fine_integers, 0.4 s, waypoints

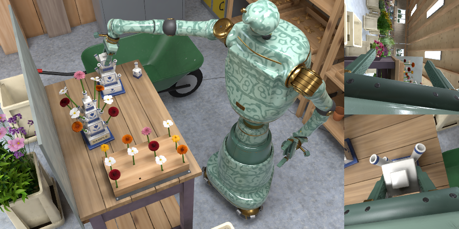R 516 -667 1080, 41 -13 -90, -31 -95 -1, 58. L 81 264 783, 97 15 17, -15 -13 98, 110. Base. Camera 1154 757 2330, -40 -53 -75, -78 63 -3
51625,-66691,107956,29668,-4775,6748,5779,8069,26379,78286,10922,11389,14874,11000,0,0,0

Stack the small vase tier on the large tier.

51872,-66675,107707,29598,-4734,6705,4745,8021,26393,78291,10910,11386,14875,11000,16,-3,0
